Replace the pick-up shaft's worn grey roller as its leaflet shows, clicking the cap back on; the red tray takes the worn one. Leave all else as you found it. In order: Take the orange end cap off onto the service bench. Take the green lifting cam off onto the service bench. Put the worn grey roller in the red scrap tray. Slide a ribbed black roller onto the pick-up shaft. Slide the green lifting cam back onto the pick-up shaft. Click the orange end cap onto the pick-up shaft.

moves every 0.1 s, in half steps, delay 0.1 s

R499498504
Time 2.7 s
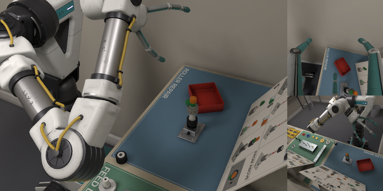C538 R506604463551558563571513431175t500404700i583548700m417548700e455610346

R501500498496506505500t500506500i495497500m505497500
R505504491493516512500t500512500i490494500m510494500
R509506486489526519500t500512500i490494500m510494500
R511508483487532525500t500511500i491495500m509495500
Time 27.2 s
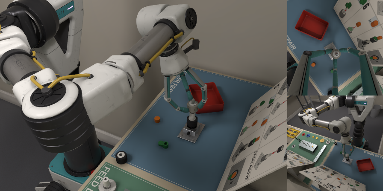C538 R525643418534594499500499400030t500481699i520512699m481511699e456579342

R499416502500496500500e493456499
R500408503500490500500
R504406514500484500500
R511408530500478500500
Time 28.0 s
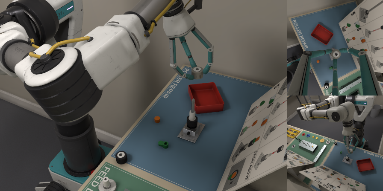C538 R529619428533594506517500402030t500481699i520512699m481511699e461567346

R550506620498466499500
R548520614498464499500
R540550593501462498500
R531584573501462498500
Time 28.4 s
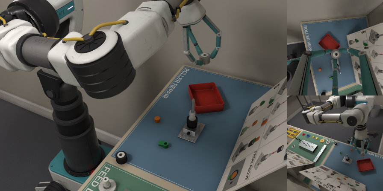C538 R537621448531594511537499407030t500481699i520512699m481511699e474567360

R520612545501466498500i489494497m510495497
R511626527501468498500
R504626514501472498500
R501618506501474498500e492570488
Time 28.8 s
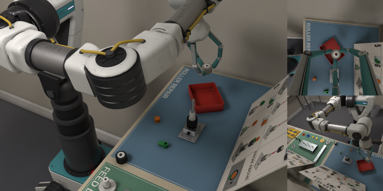C538 R541639456529594518554499416029t500481699i519512699m481511699e479578365

R500592503500480500500
R499564502500486500500
R499534502
hold
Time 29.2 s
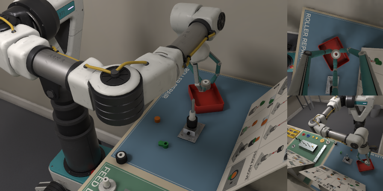C538 R541655456526594521564499423029t500481699i519512699m481511699e478587363

hold
hold
hold
R500514503
R502532504
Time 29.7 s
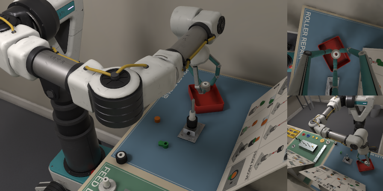C538 R541656456526594521564500423029t500481699i519512699m481511699e478589363

R502548504
R502550504
R500542503
R499532502t500506498i493495498m508496498
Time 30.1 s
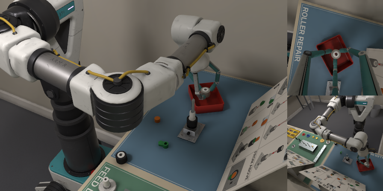C538 R541664456526594521564500423029t500481699i519512699m481511699e478592364

R499520502t500502499i497498499m503499499
Rt500499500i501500500m499500500
Rt500499500i501501500m499501500
Rt500498500i501501500m498501500
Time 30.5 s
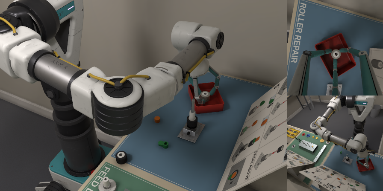C538 R541667456526594521564500423032t500480699i521513699m480512699e478595364

Rt500498500i502501500m498501500
Rt500493500i505502500m495503500
Rt500493500m497502500
Ri502501500m498501500
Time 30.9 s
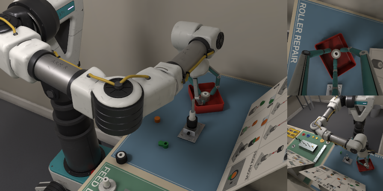C538 R541667456526594521564500423041t500475699i524514699m477514699e478595364

Ri499499500
Ri499499500
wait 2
R499480504t500497500i502501500m497501500
R497462503
R499446504500504500500t500498500m498501500
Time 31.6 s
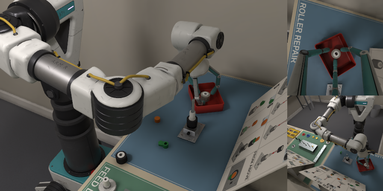C538 R541667456526594521564500423044t500471699i525514699m475515699e478595364

R496446502500512503500
R494452498501524506500
R490458494502534507500
R480466486501540508500
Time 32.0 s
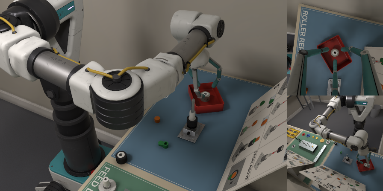C538 R541658456527594520559500420049t500469699i526515699m473516699e479590364

R471470478502544510500
R460474469502544510500
R452476460502546510500
R443478453502544510500
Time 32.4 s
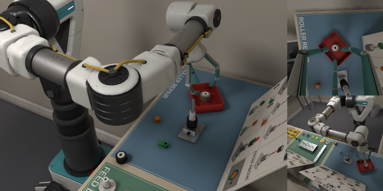C538 R537653452526595515538504408049t500469699i526515699m473516699e478586362

R436480446501544511500
R425484437501544511500
R418486429501544511500
R409490421501544511500
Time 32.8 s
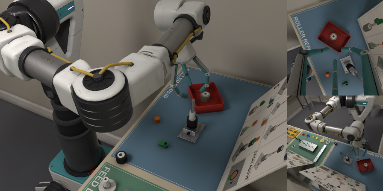C538 R527650443524597510513507401049t500469699i526515699m473516699e472584355

R404492415501542511500
R401494412499540510500e410492427
R400496411501540508500e400492429
R400498414501540508500
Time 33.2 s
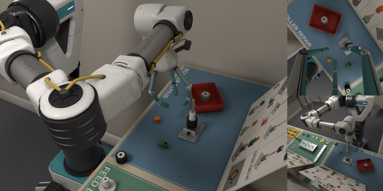C538 R511649428520598506487508401049t500469699i526515699m473516699e459583344

R400502414501540511500
R406504416501542511500
R409506419501544511500
R415508427501544511500
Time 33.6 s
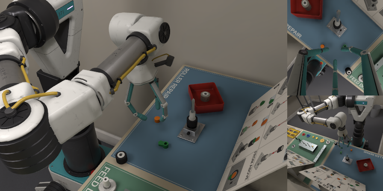C538 R494649412516599502464508407049t500469699i526515699m473516699e441583333

R423512433501544511500
R432514441501544511500
R441516448501544511500
R451518456501544511500e426502485
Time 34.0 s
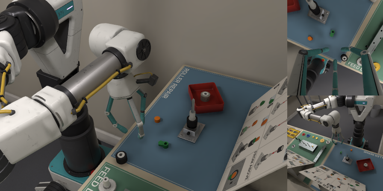C538 R480652400511599500441507420049t500469699i526515699m473516699e424584327

R459522465501544511500
R468524473502544510500
R475526479502544510500
R485526487502540510500
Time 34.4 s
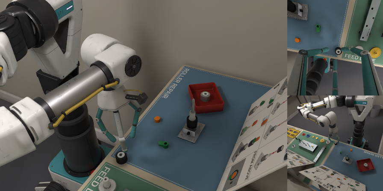C538 R472655393505600499422503438049t500469699i526515699m473516699e414585325

R492524494501534508500
R497516497501522506500
hold
R499500502
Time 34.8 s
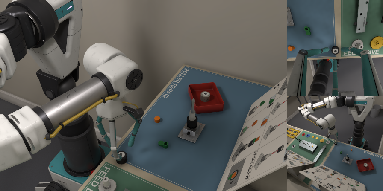C538 R470660391500600500411500455049t500469699i526515699m473516699e412587325

hold
hold
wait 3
R499510504
R499522504
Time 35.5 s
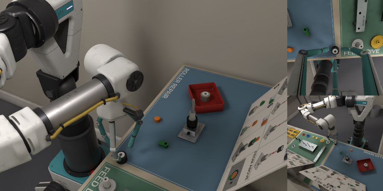C538 R470660391500600500410500456049t500469699i526515699m473516699e412587324

R499532504
R500536503
R500534503498500499500
R499528504
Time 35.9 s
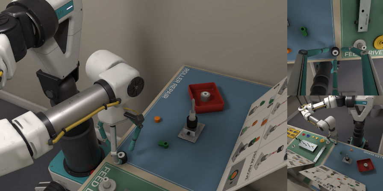C538 R470665391499600500410499456049t500469699i526515699m473516699e412589325

R497518503
hold
hold
Rt500503500i498499500m502499500
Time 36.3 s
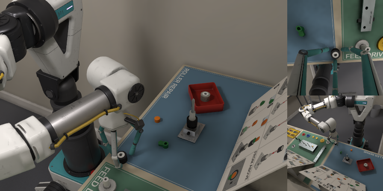C538 R470669391500600500410500456049t500469699i526515699m473516699e412591325

R500498503t500505500i496498500m504498500
Rt500505500
Rt500505500i496498500m504498500
Rt500505500i496498500m504498500
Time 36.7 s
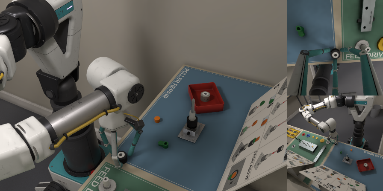C538 R470669391500600500410500456040t500474699i523513699m477514699e412591325

Rt500505500i496498500m504497500
Rt500505500i496498500m504497500
Rt500505500i496497500m504498500
Rt500501500i499499500m501499500
Rt500505498i493496498m506496498
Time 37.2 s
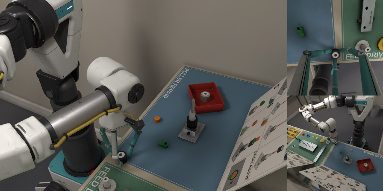C538 R470669391500600500410500456030t500480700i519511700m481511700e412591325

Rt500509497i488493496m512493496
Rt500511496i486491495m514492495
hold
hold
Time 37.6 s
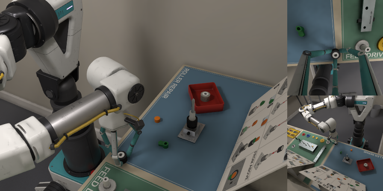C538 R470669391500600500410500456028t500481699i518511700m482511699e412591325

R499482502500494500500i486491495
R500468503500486500500
R500454503500472500500
R502452504500462500500e497474497
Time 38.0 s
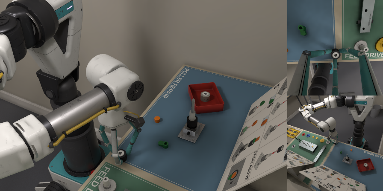C538 R470666391500600500412500452028t500481699i518511699m482511699e412590325

R503450505500456500500
R505450507500454500500
R506452508500452500500
R508454506500452500500
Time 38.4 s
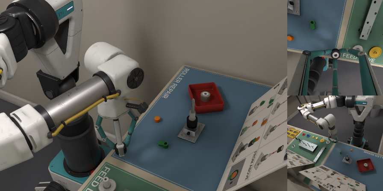C538 R471658391500600500427500432028t500481699i518511699m482511699e413586324

R509456508500452500500
R512458507500454500500
R514458509500454500500
R515460510500454500500
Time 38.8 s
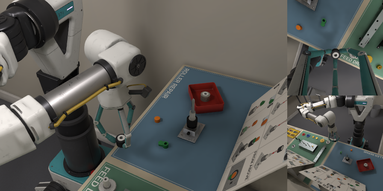C538 R472651392500600500449500414028t500481699i518511699m482511699e415583325

R515462510499452502500
R518464513500452500500
R520466514500452500500e519482505
R521468512500454500500e519484505
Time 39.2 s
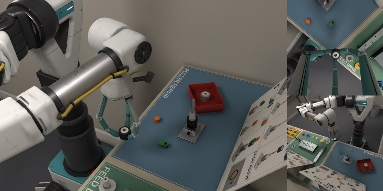C538 R475645393500600500474500403028t500481699i518511699m482511699e419581325

R523468514500454500500
R524470515500454500500
R526470516500452500500
R527472517498452499500
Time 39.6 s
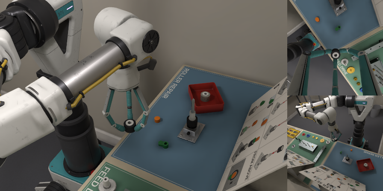C538 R479640395500600500501500400028t500481699i518511699m482511699e424579327

R529474519498452499500
R531476519500454500500
R531478519500454500500
R534478518500454500500
